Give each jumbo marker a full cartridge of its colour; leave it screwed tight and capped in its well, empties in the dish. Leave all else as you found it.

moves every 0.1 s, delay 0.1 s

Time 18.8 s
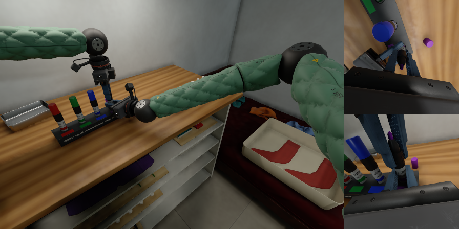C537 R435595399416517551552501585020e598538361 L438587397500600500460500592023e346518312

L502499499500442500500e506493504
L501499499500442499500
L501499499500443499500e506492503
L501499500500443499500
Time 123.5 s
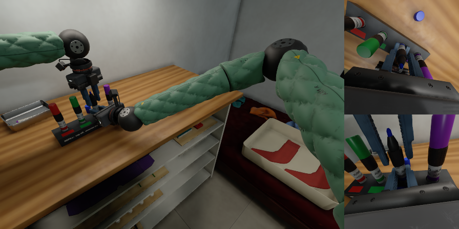C537 R424596387416517552552500585020e586536363 L427586385500600500550500587033e334529300

L501498499500556500500
L501498499501554500500e501507504
L500499499501555500500
L500498499500556500500e502504504
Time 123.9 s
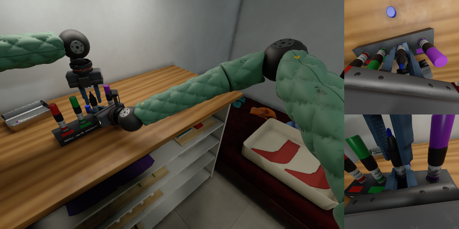C537 R424596387416517552552500585020e586536363 L427587385500600500597500523033e334531300

L501499499500555500500
L502497499501556500500
L501499498500546500500e501507504
L501498499500524500500
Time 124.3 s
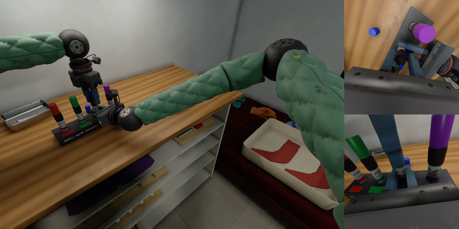C537 R424595387416517552552500585020e586536363 L427586385500600500585500447033e334533300

hold
hold
hold
L500499499500498501467
L500499499500493501500
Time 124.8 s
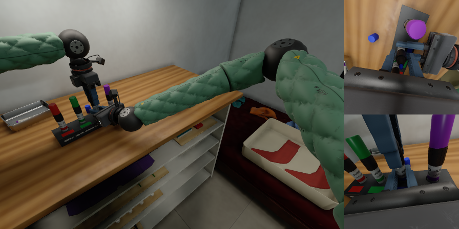C537 R424596387416517552552500585020e586536363 L427586385500600500577500437033e334533301

L501498499500475500500
L501498499500456500500e503496503
L501498499500447500500
L501498499500444500500
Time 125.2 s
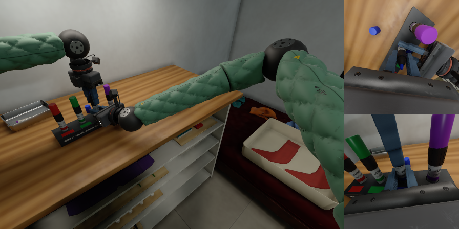C537 R424596387416517552552500585020e586536363 L427586385500600500597500476024e334531300

L501498499500444500500e503496503
L501498499500445500500
L501498499500446501500
L501498499500445501500e503497504
